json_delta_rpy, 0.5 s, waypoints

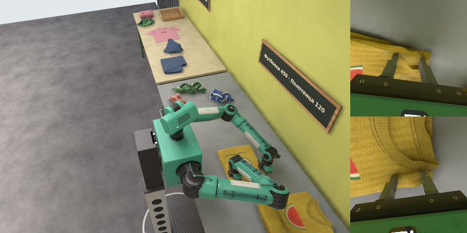R 412 -59 820, 6 1 -100, -1 -100 -1, 50. L 607 -63 821, -9 -1 -100, 1 -100 1, 45. Base. Camera -111 -913 2297, 13 73 -68, 97 -23 -6

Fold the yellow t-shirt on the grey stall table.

{"right": {"position": {"x": 0.7, "y": 5.4, "z": -2.6}, "rotation": {"roll": -0.2, "pitch": -0.2, "yaw": 0.0}, "grip": 0.28}, "left": {"position": {"x": 0.0, "y": 6.4, "z": -4.3}, "rotation": {"roll": 0.4, "pitch": 0.2, "yaw": 0.0}, "grip": 0.28}, "base": {"forward": 0.1, "left": 0.0, "turn_left": 0.0}}
